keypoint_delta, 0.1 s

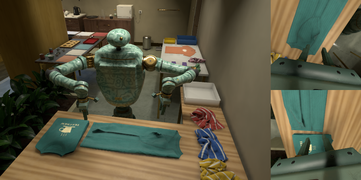R -322 763 950, 0 100 -1, 11 -1 -99, 41. L 177 764 1004, -13 99 0, -10 -1 100, 41. Base. Camera 1801, 0 51 86, 100 0 0

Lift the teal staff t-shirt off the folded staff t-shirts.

R500499500 L500500500 B497455567
